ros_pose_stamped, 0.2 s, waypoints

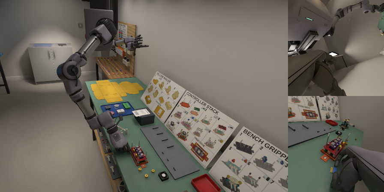R 118 -566 0, 22 13 -97, 41 -91 -3, 6, tips 15 31 108, 22 59 110, 5 44 66, -11 40 59, -27 38 54. L 359 107 497, 74 -64 18, 66 65 -39, 96, tips 15 12 123, 26 -105 124, 5 -106 125, -16 -106 122, -40 -102 103. Base. Camera 7 -1305 727, 24 87 -44, 97 -23 7
right_pose: {position: {x: 0.1185, y: -0.5661, z: 0.0005}, orientation: {x: -0.970, y: -0.206, z: -0.124, w: 0.040}}
right_gripper: {position: 0.0057}
right_thumb: {thumb_x: 0.0154, thumb_y: 0.0306, thumb_z: 0.1082}
right_index: {index_x: 0.0219, index_y: 0.0587, index_z: 0.1098}
right_middle: {middle_x: 0.0050, middle_y: 0.0438, middle_z: 0.0661}
right_ring: {ring_x: -0.0115, ring_y: 0.0404, ring_z: 0.0589}
right_little: {little_x: -0.0271, little_y: 0.0376, little_z: 0.0538}
left_pose: {position: {x: 0.3586, y: 0.1071, z: 0.4970}, orientation: {x: 0.097, y: 0.632, z: -0.408, w: 0.652}}
left_gripper: {position: 0.0960}
left_thumb: {thumb_x: 0.0151, thumb_y: 0.0120, thumb_z: 0.1231}
left_index: {index_x: 0.0259, index_y: -0.1055, index_z: 0.1244}
left_middle: {middle_x: 0.0050, middle_y: -0.1062, middle_z: 0.1253}
left_ring: {ring_x: -0.0161, ring_y: -0.1063, ring_z: 0.1217}
left_little: {little_x: -0.0397, little_y: -0.1021, little_z: 0.1032}
base: {forward: 0.0000, left: 0.0000, turn_left: 0.000}

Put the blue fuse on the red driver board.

right_pose: {position: {x: 0.1169, y: -0.5637, z: 0.0052}, orientation: {x: -0.968, y: -0.219, z: -0.118, w: 0.042}}
right_gripper: {position: 0.0000}
right_thumb: {thumb_x: 0.0159, thumb_y: 0.0344, thumb_z: 0.1073}
right_index: {index_x: 0.0220, index_y: 0.0550, index_z: 0.1081}
right_middle: {middle_x: 0.0050, middle_y: 0.0438, middle_z: 0.0641}
right_ring: {ring_x: -0.0114, ring_y: 0.0408, ring_z: 0.0581}
right_little: {little_x: -0.0271, little_y: 0.0381, little_z: 0.0531}
left_pose: {position: {x: 0.3588, y: 0.1073, z: 0.4973}, orientation: {x: 0.097, y: 0.632, z: -0.408, w: 0.652}}
left_thumb: {thumb_x: 0.0150, thumb_y: 0.0120, thumb_z: 0.1231}
left_index: {index_x: 0.0259, index_y: -0.1054, index_z: 0.1244}
base: {forward: 0.0000, left: 0.0001, turn_left: 0.000}
